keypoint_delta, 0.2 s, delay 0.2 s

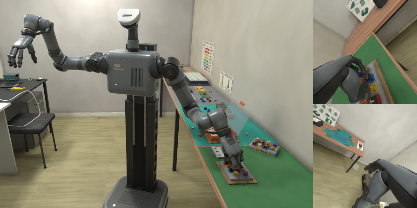R -646 210 1159, 0 100 0, -25 0 -97, 96, tips 17 -13 122, 29 106 123, 6 107 125, -18 107 121. L 351 596 877, 25 97 8, -30 0 95, 9, tips 17 -28 108, 26 -64 109, 6 -44 75, -13 -40 66. Base. Camera 644, 1 34 94, 100 -2 0

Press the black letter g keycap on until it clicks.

R500500500 L521500514449498527452509520t500500500i500499500m500500500r500500500 B500500500
